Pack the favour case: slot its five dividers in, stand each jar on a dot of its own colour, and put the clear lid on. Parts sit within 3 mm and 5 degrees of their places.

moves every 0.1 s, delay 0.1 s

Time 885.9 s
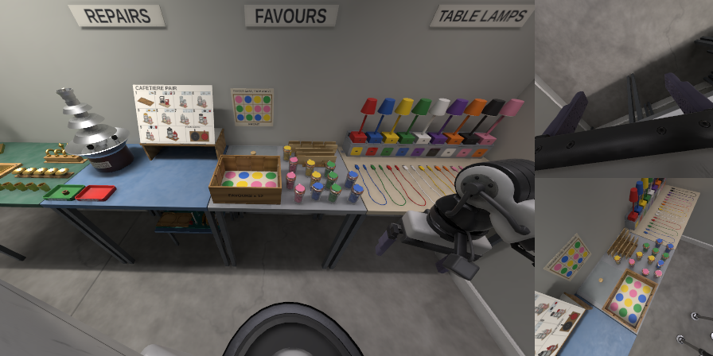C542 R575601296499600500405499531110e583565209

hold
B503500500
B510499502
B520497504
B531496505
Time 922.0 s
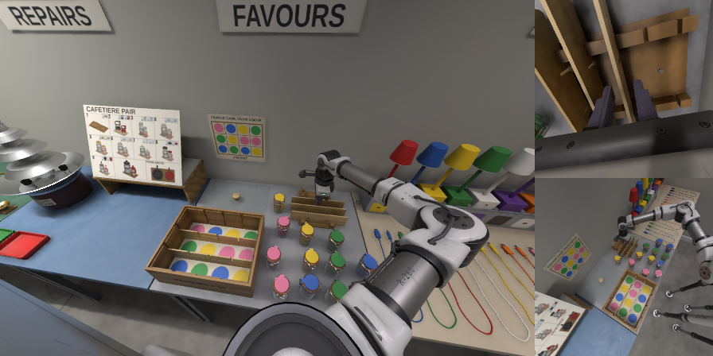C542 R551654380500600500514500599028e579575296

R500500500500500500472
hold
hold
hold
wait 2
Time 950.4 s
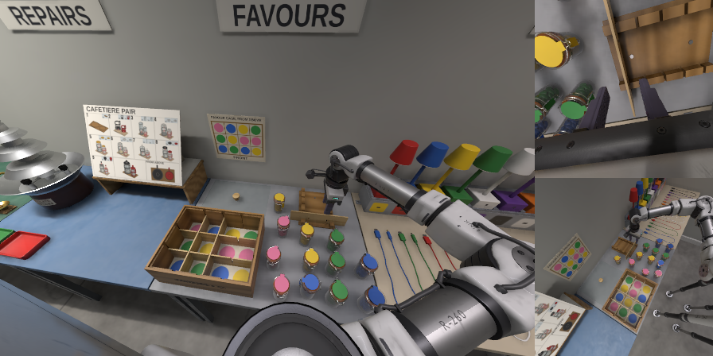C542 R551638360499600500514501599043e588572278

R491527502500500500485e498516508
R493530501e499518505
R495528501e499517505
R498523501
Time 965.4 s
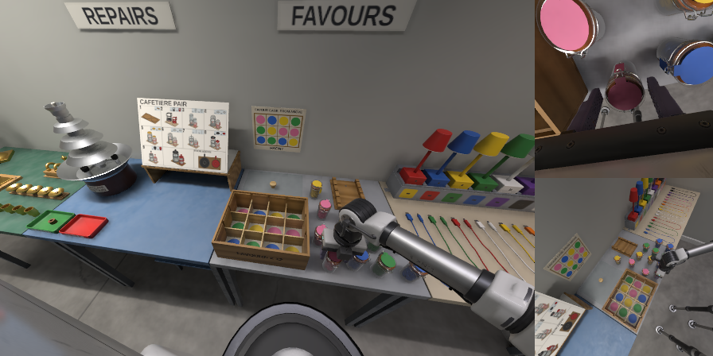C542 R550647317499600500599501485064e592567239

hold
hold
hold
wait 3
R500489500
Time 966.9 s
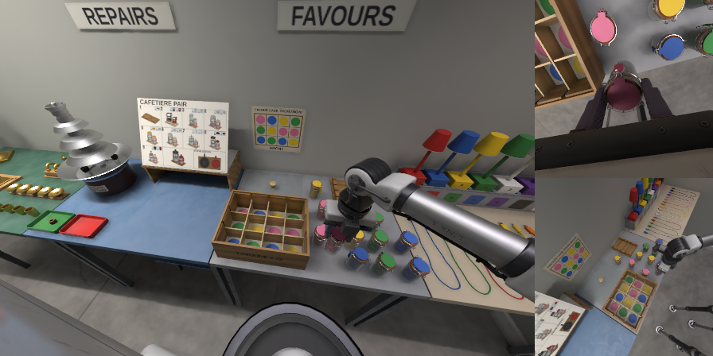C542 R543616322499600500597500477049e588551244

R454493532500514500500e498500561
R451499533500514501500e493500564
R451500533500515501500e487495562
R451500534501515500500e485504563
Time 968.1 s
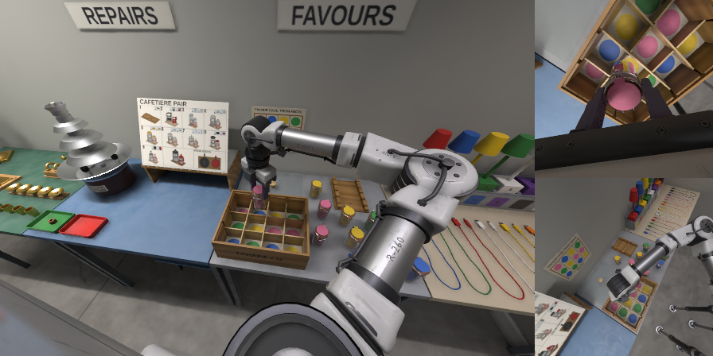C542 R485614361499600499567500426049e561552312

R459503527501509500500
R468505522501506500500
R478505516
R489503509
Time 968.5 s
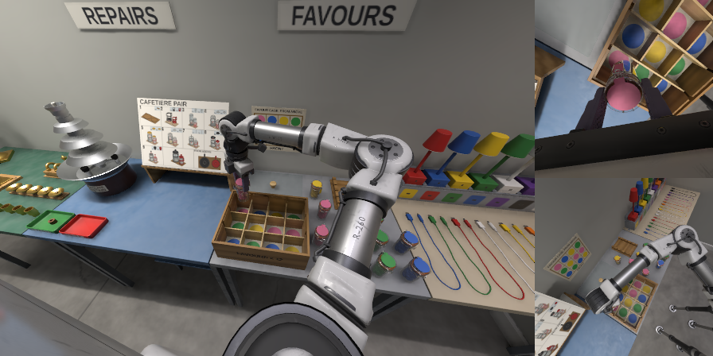C542 R471616370500600499559499420049e548553322

R496501503
hold
hold
hold
R499510500
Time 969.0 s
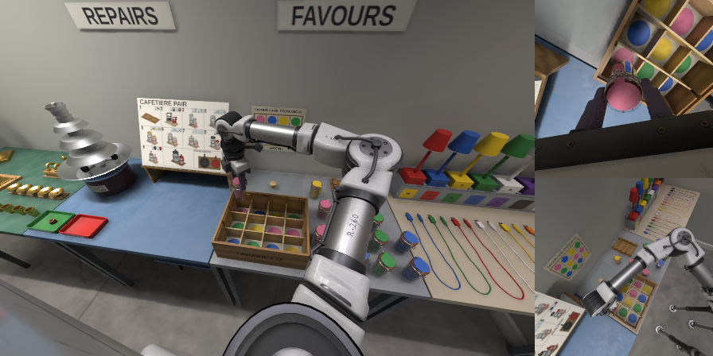C542 R470616371500600499560500420049e547553323

R497522499
R497535499
R499540500
R500542500
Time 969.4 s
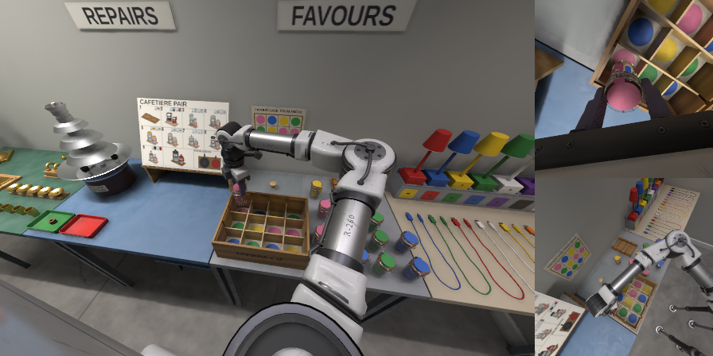C542 R469628371500600499560500420049e547559324

R500540500
R500533500
R500524500
R500516499
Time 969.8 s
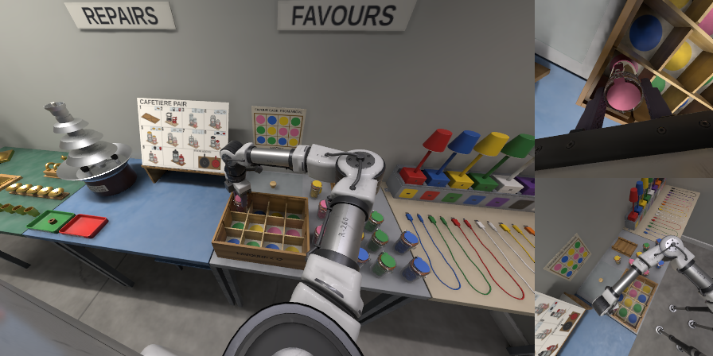C542 R469642370500600499560499420049e547565326

R500511500500500500510
R500506500499500500505
hold
hold
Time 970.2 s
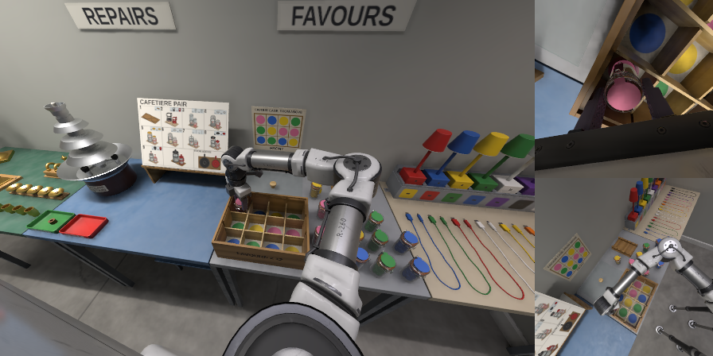C542 R469645370500600499560499420054e546567327

hold
hold
R500489500
R501476500
R504462500501499500500
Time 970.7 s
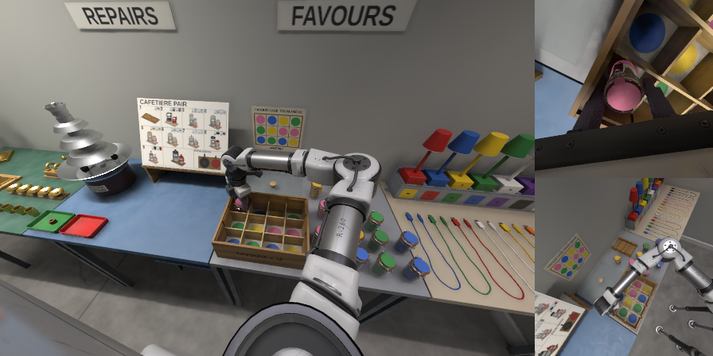C542 R469643370500600498560499420054e547565326

R511457500500498500503
R528467500500496500500e522488483
R546483499500495500500
R557496498500494500500
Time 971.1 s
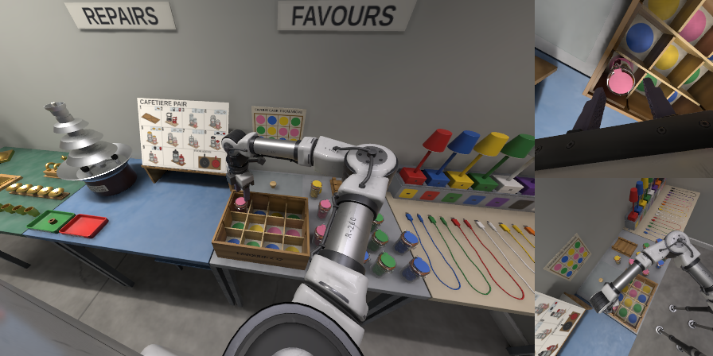C542 R477628371500600499563500422054e554559320

R560500499500493500505
R559503499500492500500
R560504499500492500500
R560504498500492500500
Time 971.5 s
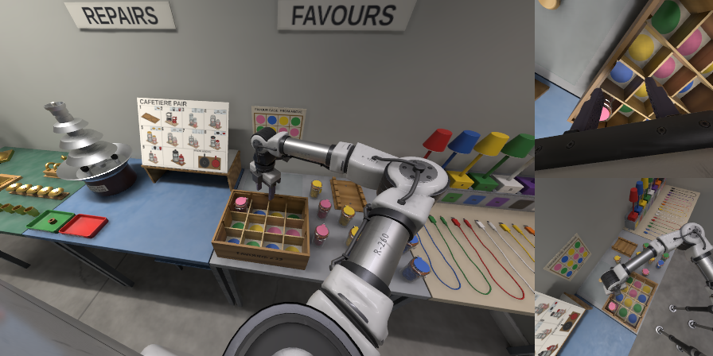C542 R500628370499600500570500429059e568560307

R560504498500493500503
R559504498500493499500
R559504499500493499500
R559504499500493500500
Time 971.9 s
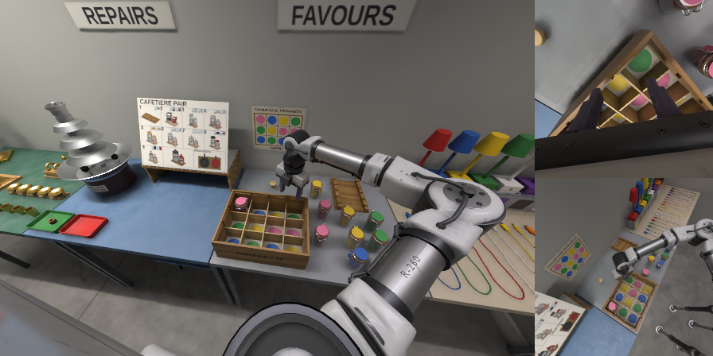C542 R524630369499600500577500436062e578561295

R558504499500493500500
R555506499500494500500
R549508499500495499503
R539510499
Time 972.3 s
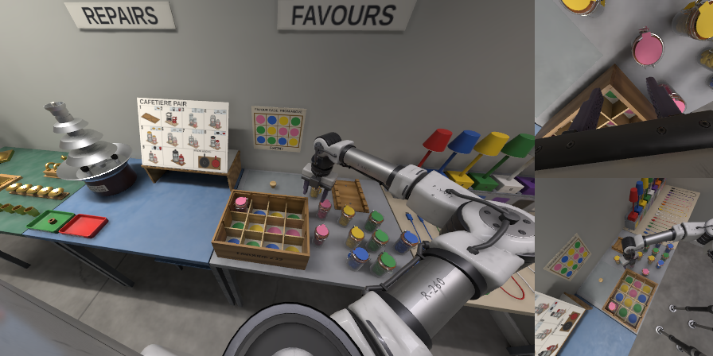C542 R547632369499600500583501444062e584564286

R528510499
R515507499500500500500
hold
hold
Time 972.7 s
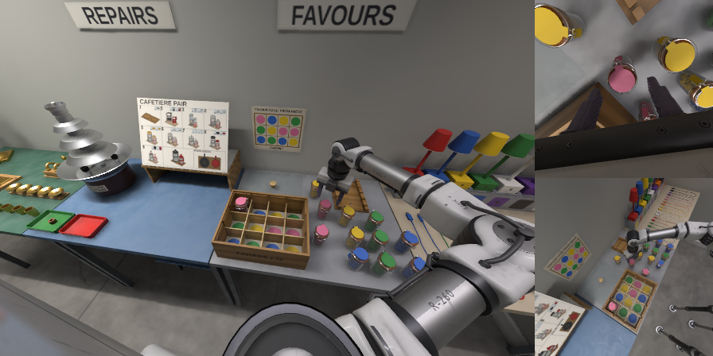C542 R557635369499600500583501445065e585566283

hold
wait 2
R499506501500501500500
R498514502500502500500
R497521502500503500500
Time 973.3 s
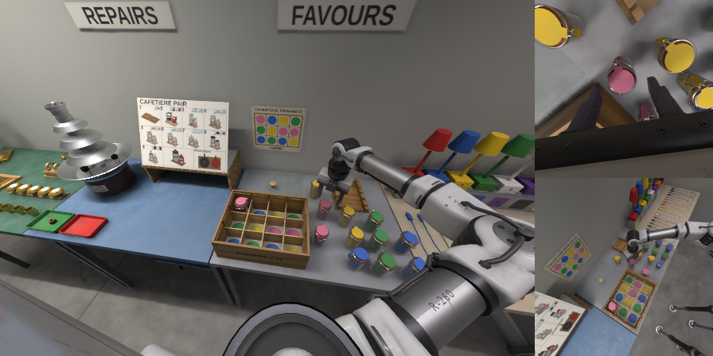C542 R556637369499600500583500444065e585567284

R497523501e500515505
R498521500
R500516500
R501509500
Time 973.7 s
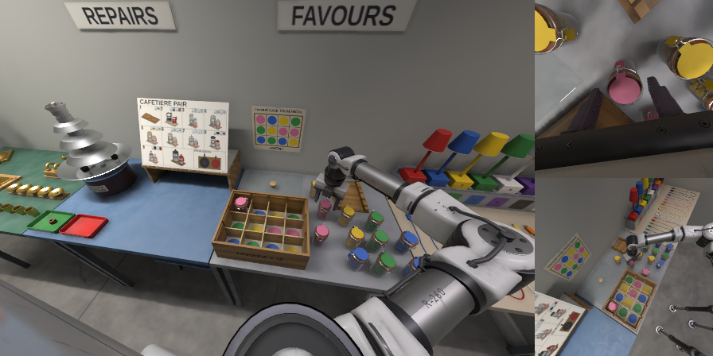C542 R555645369499600500582500442065e585572285

hold
hold
R500500500500500500474
hold
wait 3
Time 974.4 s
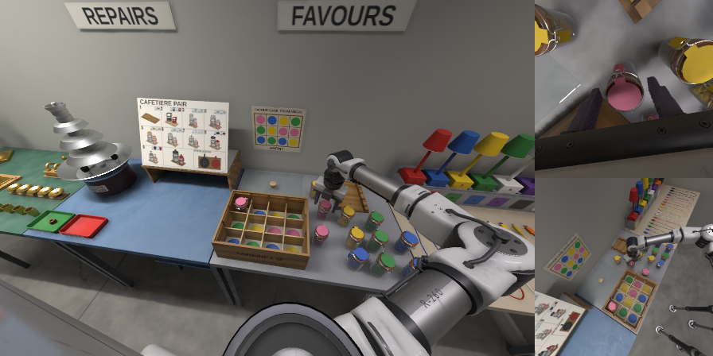C542 R555647369499600500582500442065e585572285

hold
hold
hold
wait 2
R500490500
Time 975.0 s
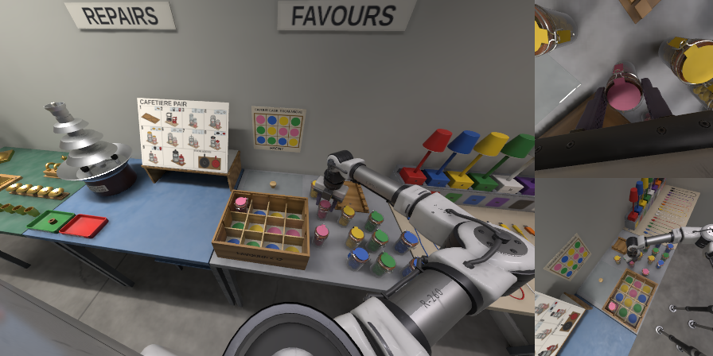C542 R555647369499600500582500442049e585572285

R500479500
R500465500
R499456500
R497449499
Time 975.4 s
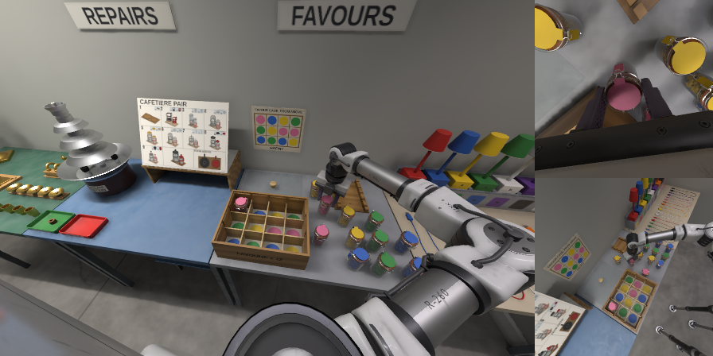C542 R555635369499600500582500442049e585566284

R493448497500501500500
R482453492500504500500
R469462487500507500500
R457477483500509500500
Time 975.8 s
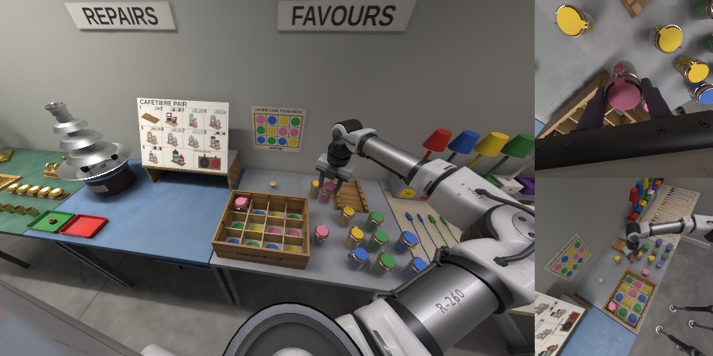C542 R549616367500600500579501438049e583556282

R451490480499509500500
R449498479499510500500
R448500479500510501500
R448500478500510501500
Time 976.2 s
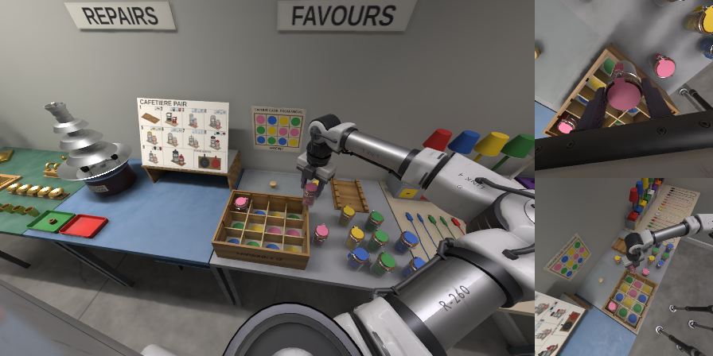C542 R529614358500600500570500428049e581550284

R449501478500510501500e494502514
R453502480499509500500e495512519
R458504483499506500500e494511519
R467505487500503500500
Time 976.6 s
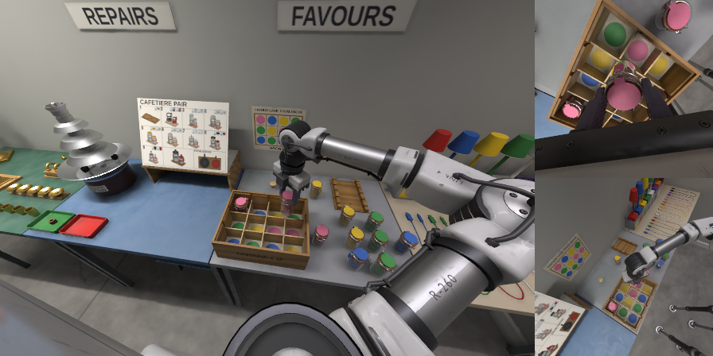C542 R510614350500600499561500421049e578552290

R476505490
R488504494
R495502498
hold
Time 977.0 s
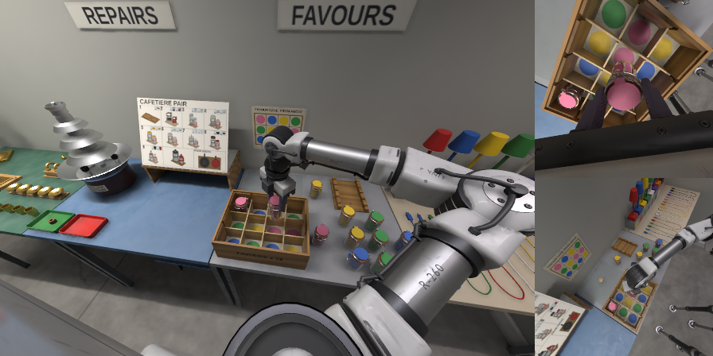C542 R504616347500600500560500420049e576551293

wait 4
R501499500
hold
hold
R500500501
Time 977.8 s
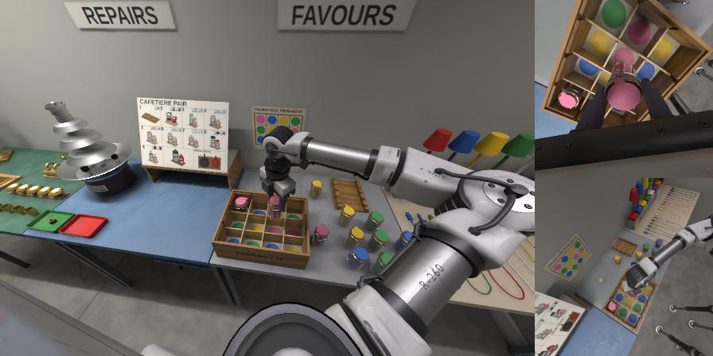C542 R504616347500600500560500420049e576551293

hold
R500500500
R500505499
R500515499499501500500
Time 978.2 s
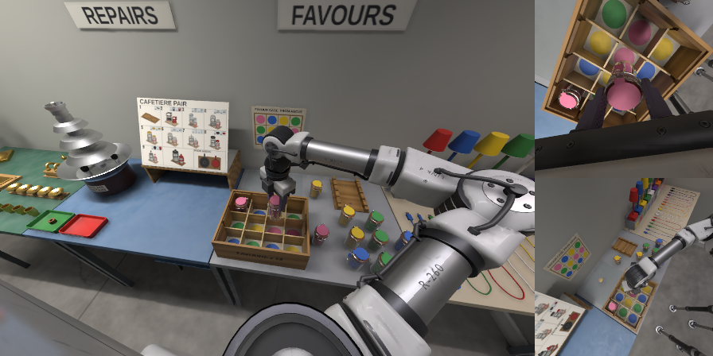C542 R504616348500600500560500420049e576551293

R500528500
R500538500
R499542500
R499542500
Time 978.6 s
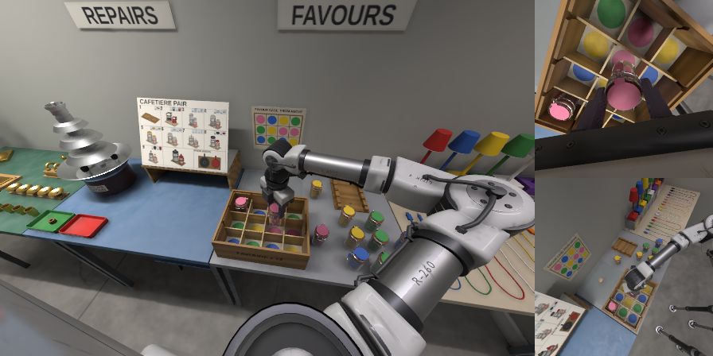C542 R504630347500600499559499420049e577557296

R500536500
R501528500
R500519500
R500513500
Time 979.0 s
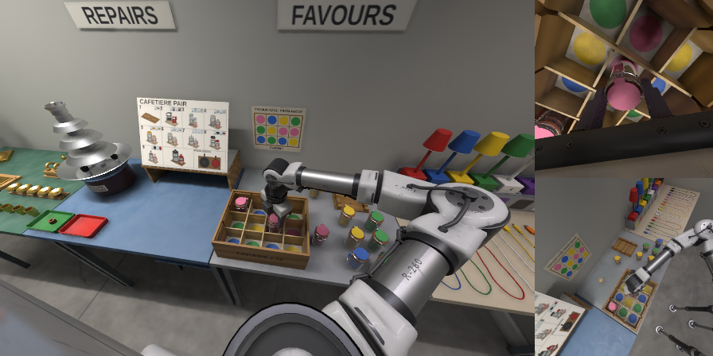C542 R504642347500600499559499420049e577563298

R500508500500500500510
R500504500500500500505
hold
hold
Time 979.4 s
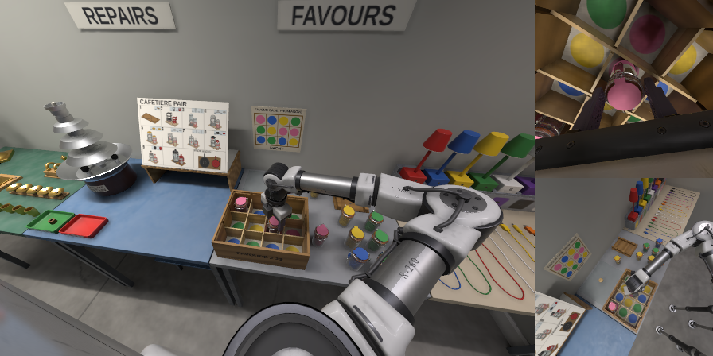C542 R504645347500600499559499420059e577564298

hold
hold
hold
hold
R500489500
